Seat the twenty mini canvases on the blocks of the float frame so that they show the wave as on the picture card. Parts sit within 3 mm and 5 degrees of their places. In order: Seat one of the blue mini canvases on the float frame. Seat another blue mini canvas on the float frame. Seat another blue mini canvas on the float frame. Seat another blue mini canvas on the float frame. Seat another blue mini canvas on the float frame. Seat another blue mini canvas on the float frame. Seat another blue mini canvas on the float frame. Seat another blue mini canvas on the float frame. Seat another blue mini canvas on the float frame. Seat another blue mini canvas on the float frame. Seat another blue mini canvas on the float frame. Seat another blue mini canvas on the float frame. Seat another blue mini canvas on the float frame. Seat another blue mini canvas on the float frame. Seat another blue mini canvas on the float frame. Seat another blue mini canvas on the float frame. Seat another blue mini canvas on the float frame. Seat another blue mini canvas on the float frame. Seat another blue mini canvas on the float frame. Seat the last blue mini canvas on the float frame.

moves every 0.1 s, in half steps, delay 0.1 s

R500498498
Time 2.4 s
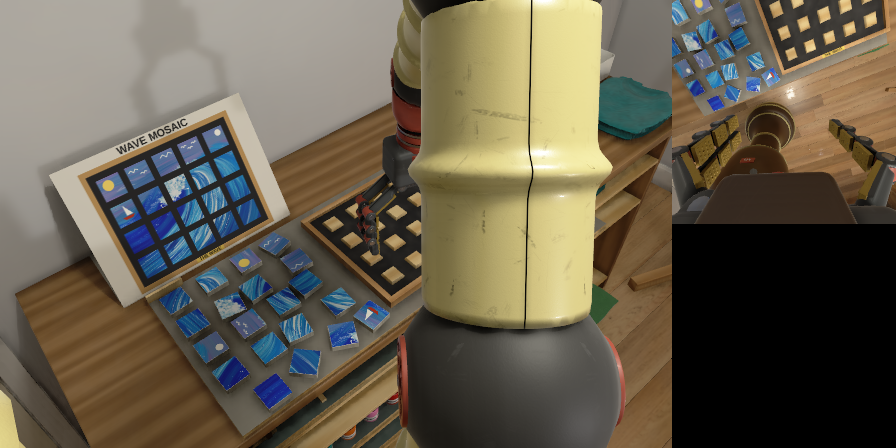C545 R521659404500600499595500532132e519524323

B501496500
R500496498 B504487500
B509474500
B514461500
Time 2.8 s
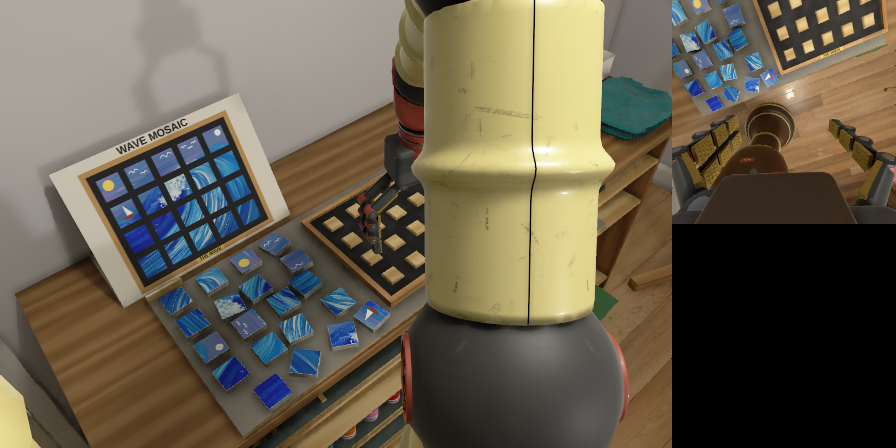C545 R524659407500600500595500532132e523524327

B517450500
B519442500
B521438500
B522437500
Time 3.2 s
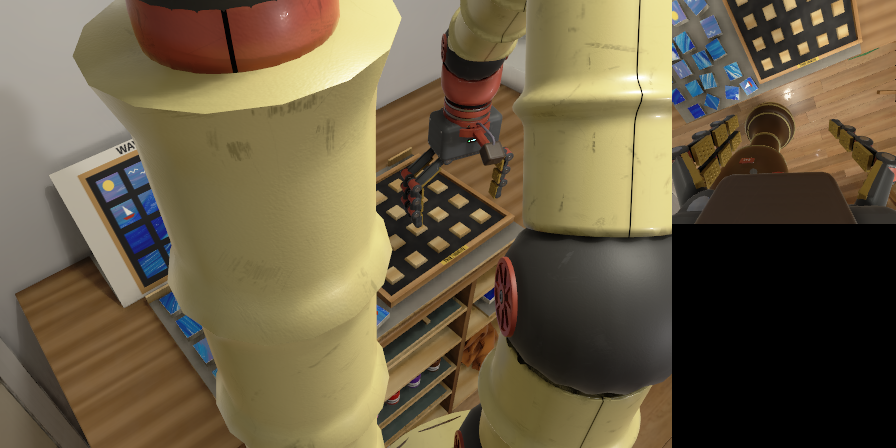C545 R541660420500600499595501532132e536524337

B521440500
B518445500
B515454500
B512465500
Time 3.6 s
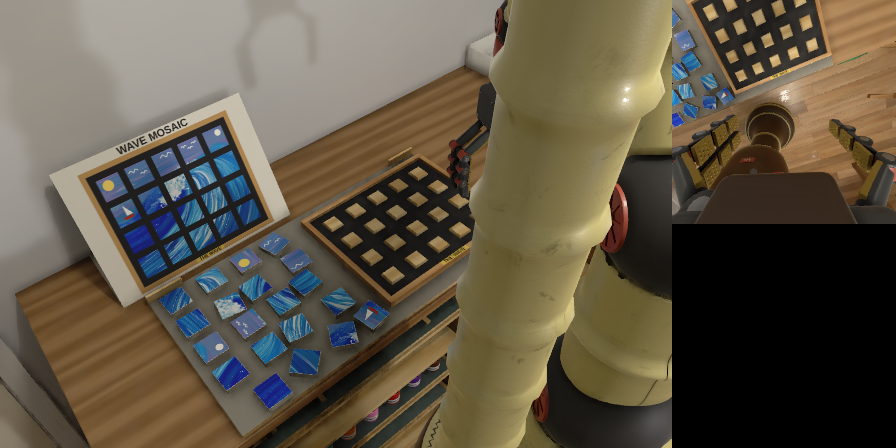C545 R561660436499600499595501532132e556524352

B507479500
hold
hold
hold
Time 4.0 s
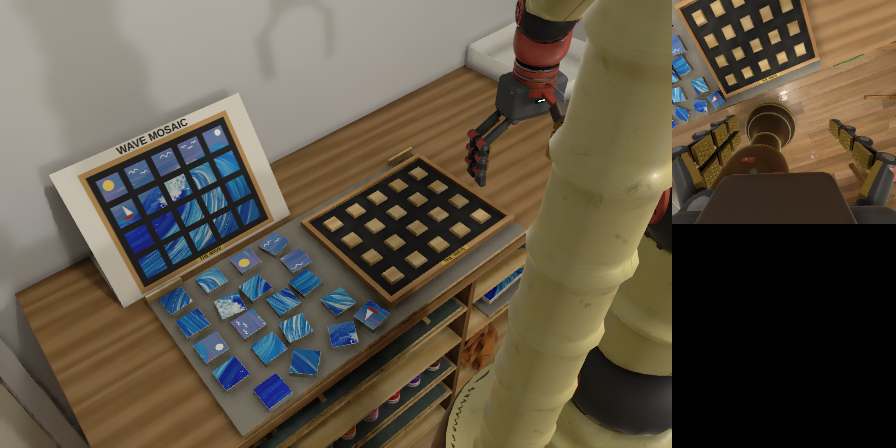C545 R566659440500600499595501532132e564523358

hold
hold
R496500498500500500460
R483502492500498500460
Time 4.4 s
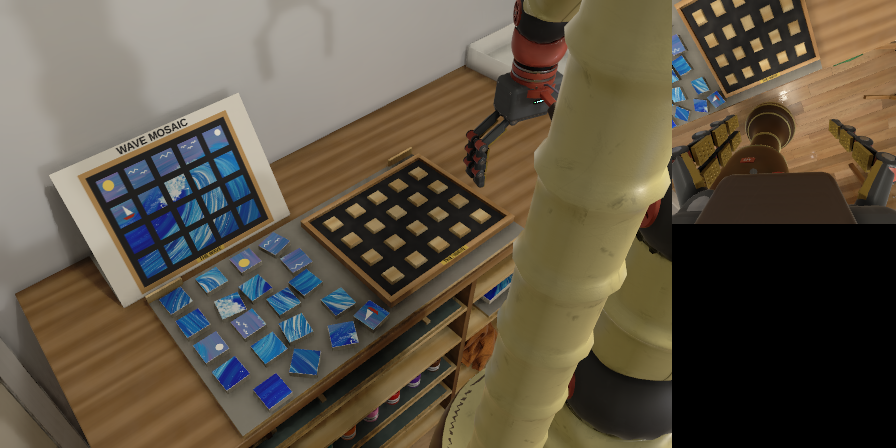C545 R567660440500600499595501532132e564524359

R457510484500496500460
R434520478500496500500
R408532473500494500500
R392538470502492502460
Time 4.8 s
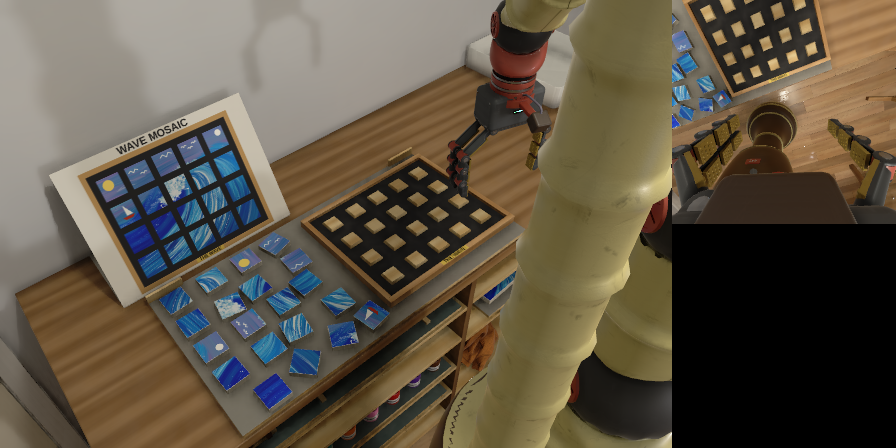C545 R557663437500600499594500534127e562524358

R385542465500492502460
R383540463500492502460
R383540465500492502460
R383540465502490504462
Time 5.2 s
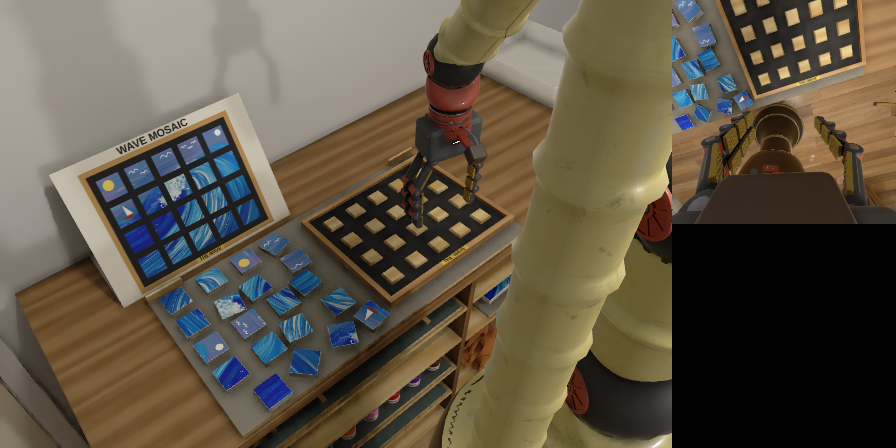C545 R533672431501600499592499540092e554526361

R385540465500492504500
R385542463500492504500
R385540465500492504500
R383542465500490504500
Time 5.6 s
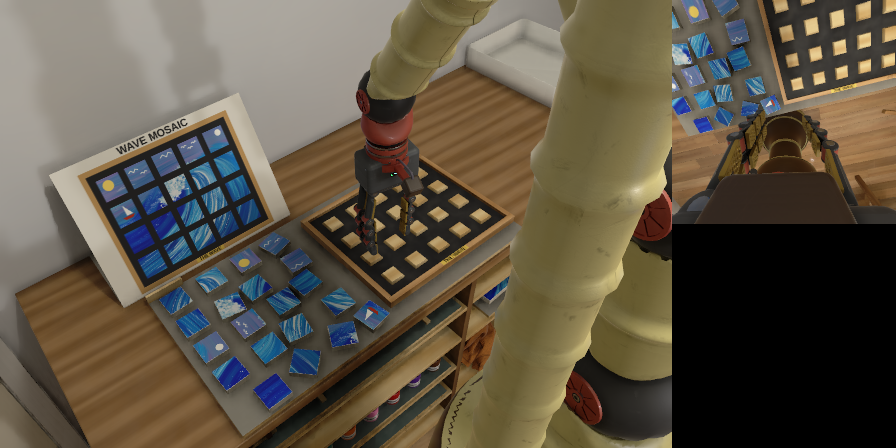C545 R510681424501600499589499545059e542530364

R385540467500492504500
R385540467500492504500
R385540465500492504500
R385540465500492504500
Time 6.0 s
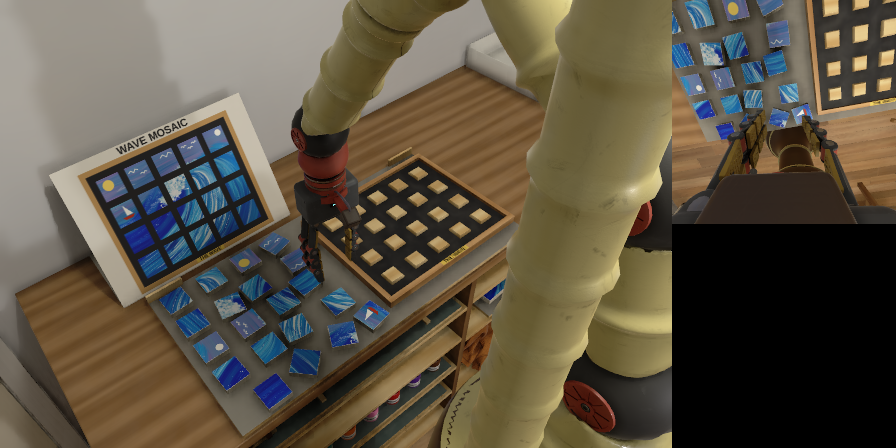C545 R486689418501600499587499550059e528536367

R385540465500492502500
R385540467500492502500
R383540467500492504500
R385540467500492504500
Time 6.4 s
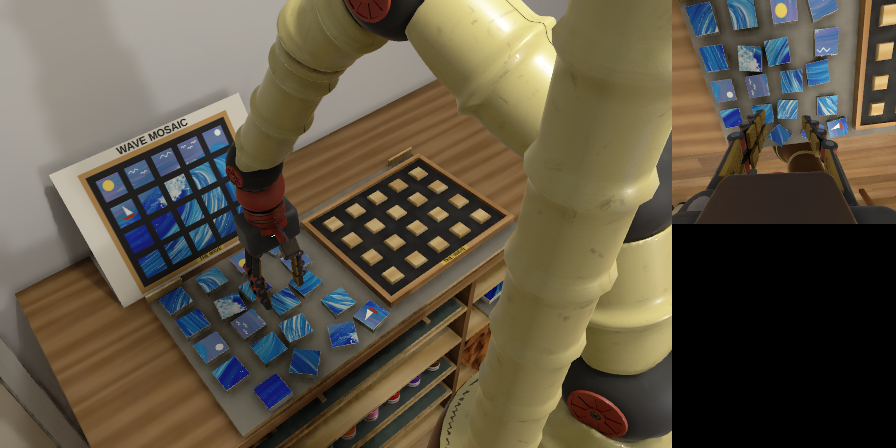C545 R459699410501600499583499555059e508547368

R385540467500490504500
R389538468500492504500
R402532471500492504500
R422526477
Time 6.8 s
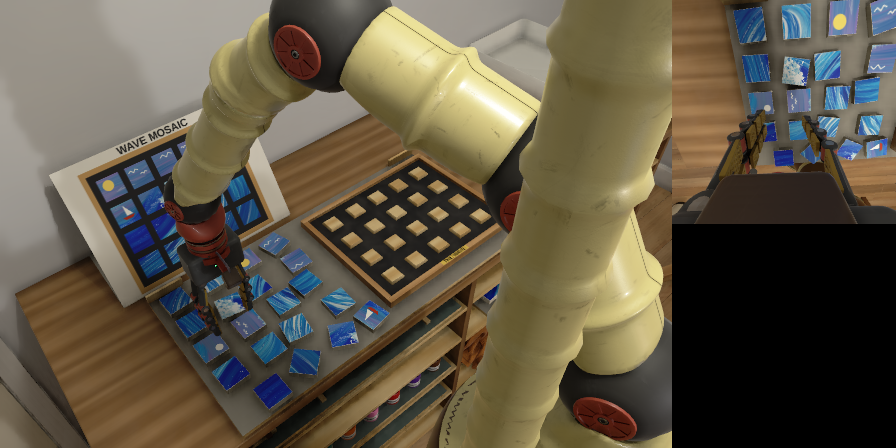C545 R439707405501600499581500559059e497556368

R451516485500496502500
R477506492
hold
hold
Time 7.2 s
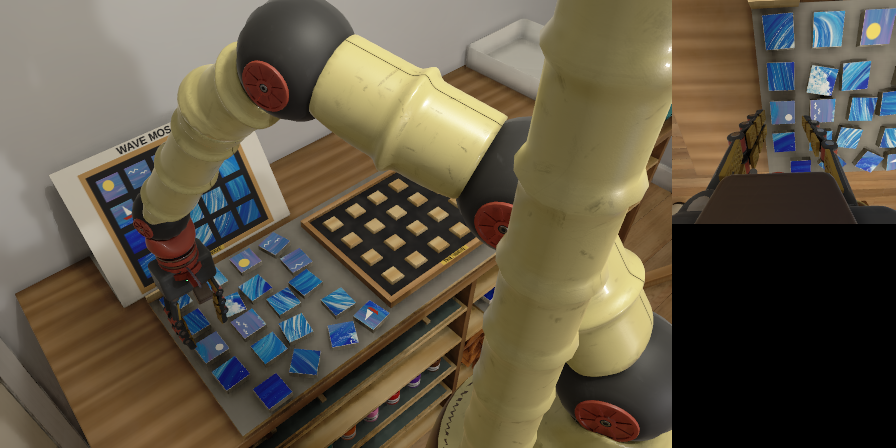C545 R429711402501600499579500561059e490562366

hold
R500496500500500502500
hold
hold
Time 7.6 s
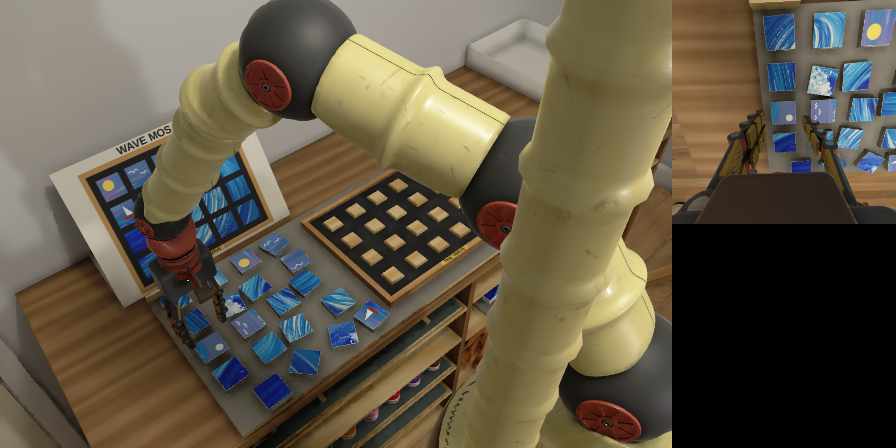C545 R429711402500600499579501561059e490562367

R504506496
R505516494
R505524494
R502526496
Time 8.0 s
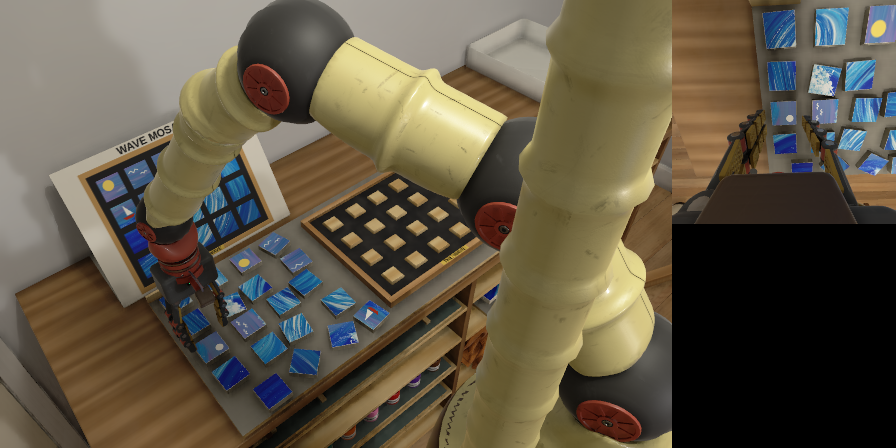C545 R429714402500600499579501561059e489564367

R504536496
R504546496
R502542496
R502530498
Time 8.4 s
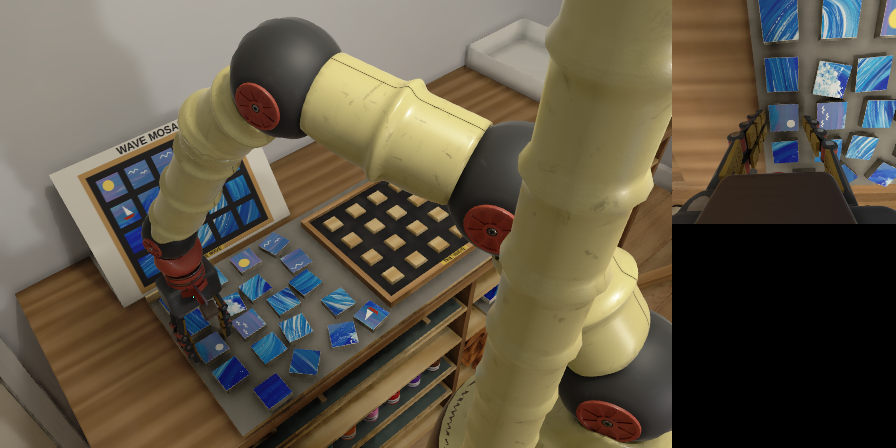C545 R430722401500600499579500561059e486568368

R502512498
hold
hold
R502496500500500500488
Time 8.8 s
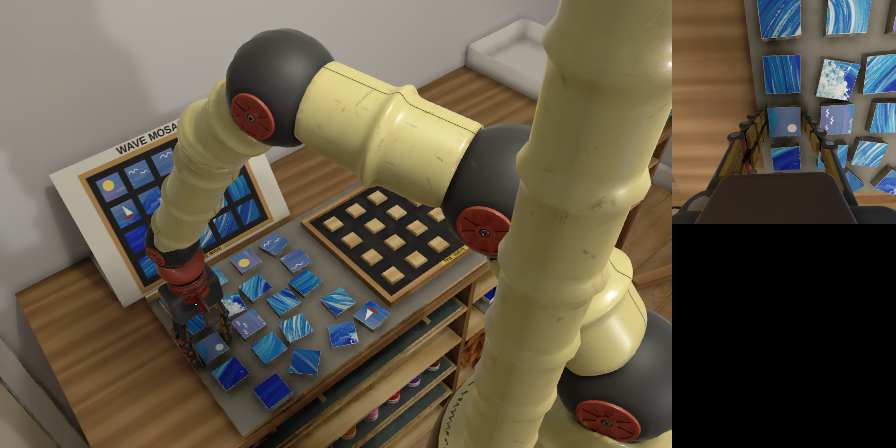C545 R430725401500600499579501561059e485571369

hold
hold
R502496498
hold
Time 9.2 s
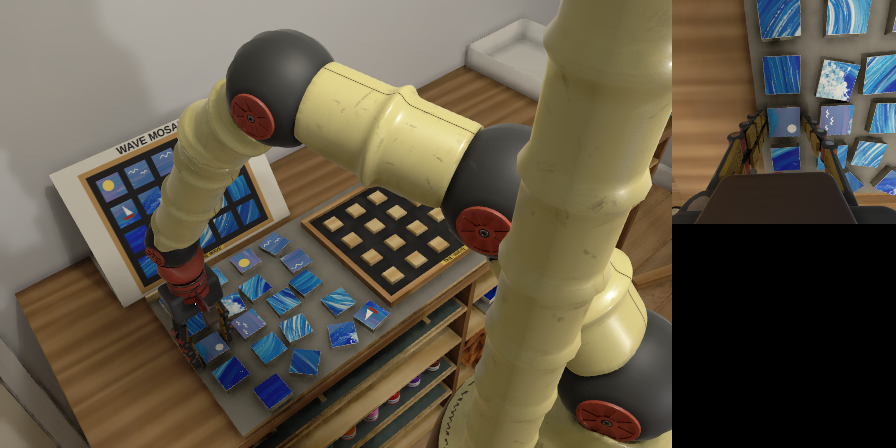C545 R430725401500600499579500561058e485571369

hold
hold
hold
R502496498500500500495
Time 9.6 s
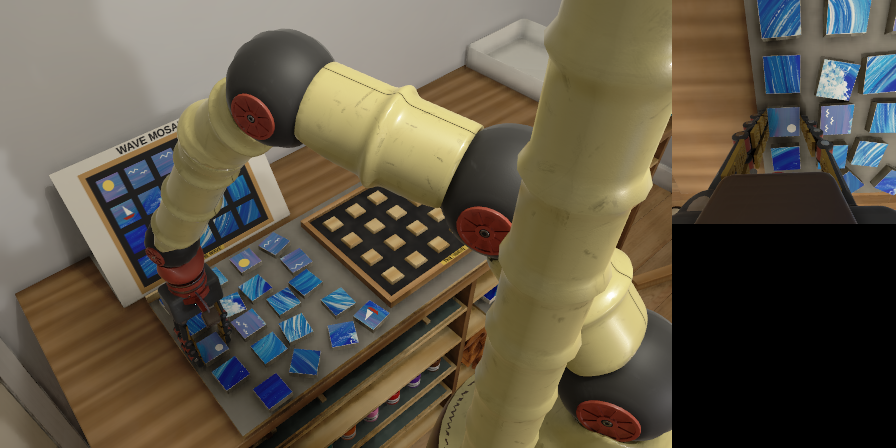C545 R430725401500600499579500561050e485571369

hold
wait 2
R504496500
R506492501
hold
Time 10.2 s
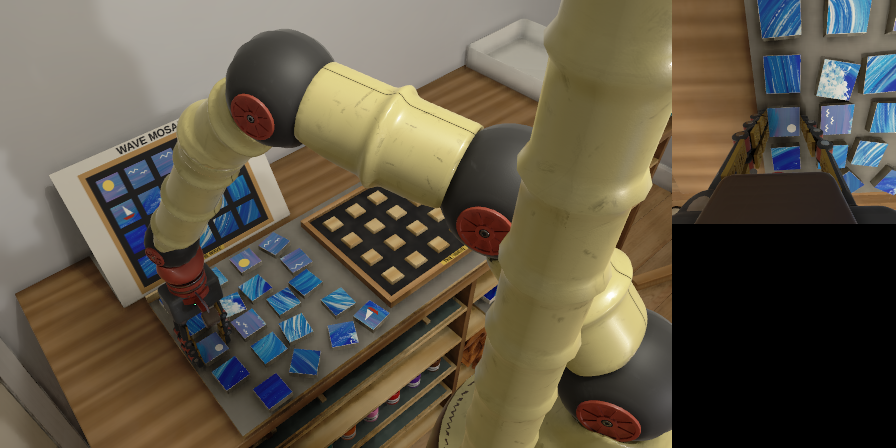C545 R430725401500600499579500561050e485571369

hold
hold
hold
R502478498
R504460498
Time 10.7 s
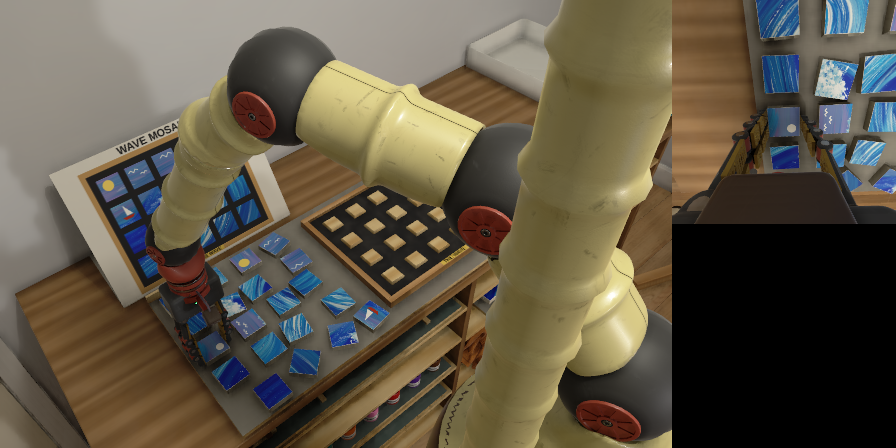C545 R430724401500600499579500561050e485571369

R508448503
R515450511500496500500
R533456535500486500500
R553462557500478500500
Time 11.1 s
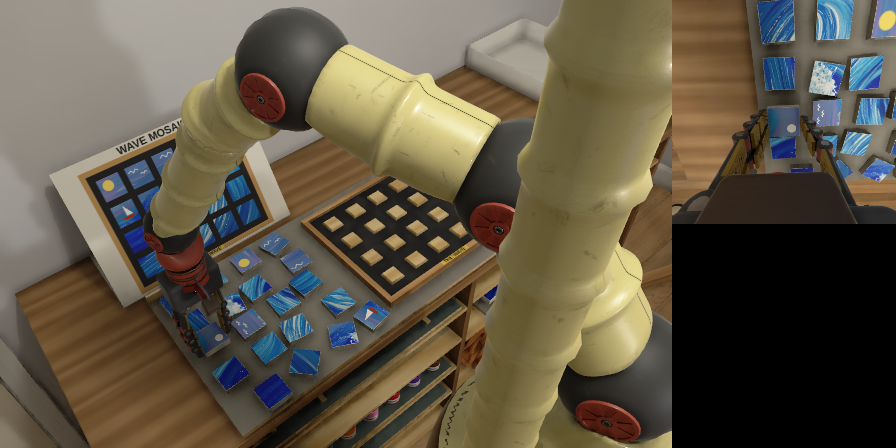C545 R431716402500600499578501562050e489565368

R575472579500470500500
R588478591500466500500
R597488597500462498500
R597494599502462498500
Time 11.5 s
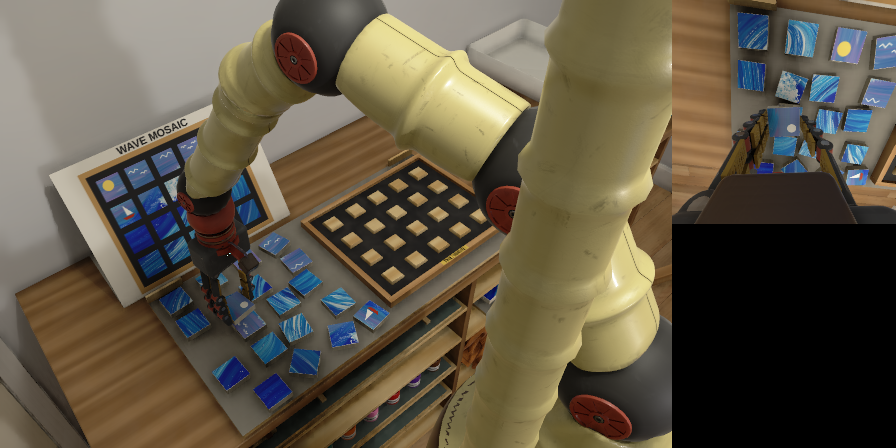C545 R444711417499600499565502576050e498560375

R595498599502462498500
R595498601502462498500
R595496601502462498500
R597496601502462498500
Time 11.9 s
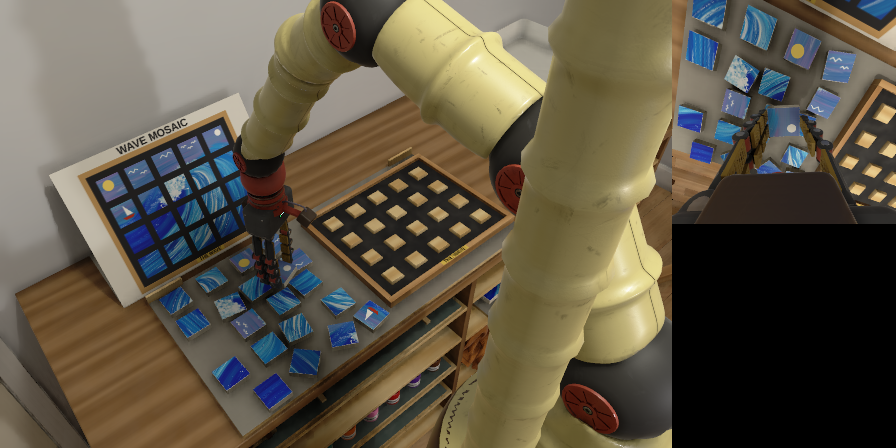C545 R464710437500600498542502591050e509560386

R597496599502462498500
R595496601502460500500
R595498601502460500500
R595498601502462498500
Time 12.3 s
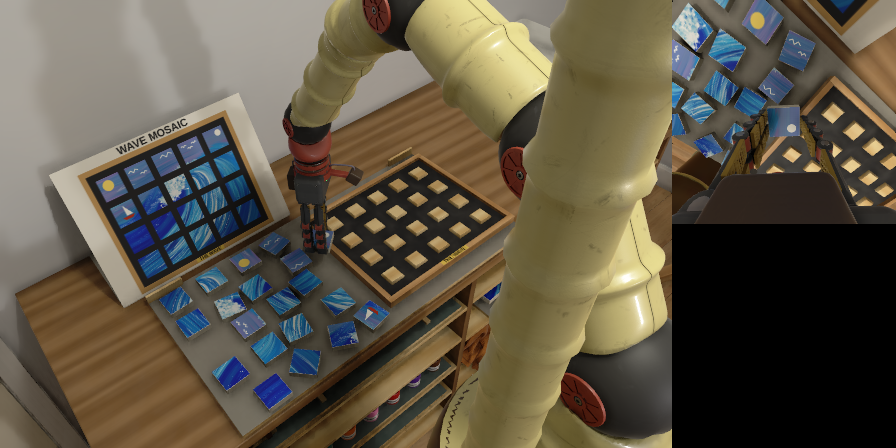C545 R483710457500600498516502599050e519563397

R597496599502462498500
R595496599502462498500
R595496599502462498500
R595496601502462498500
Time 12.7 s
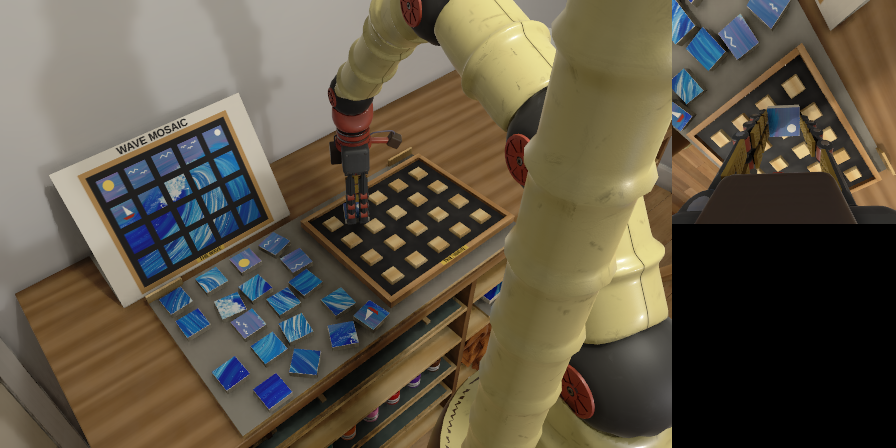C545 R505710480500600498485502599050e533570409

R595498601502462500500
R595498601502462500500
R595502599502462500500
R592504595502464498500
